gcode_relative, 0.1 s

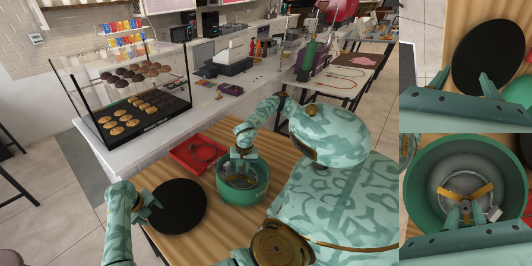R 393 -46 99, 0 0 -100, 78 63 0, 28. L 533 346 69, 1 -31 -95, 0 -95 31, 69. Base. Camera 90 442 730, 61 -52 -59, -69 -72 -8

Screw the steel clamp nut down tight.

T1 G91 G1 X0.2 Y0.3 Z0.0 A0.0 B0.0 C0.1 S42.0
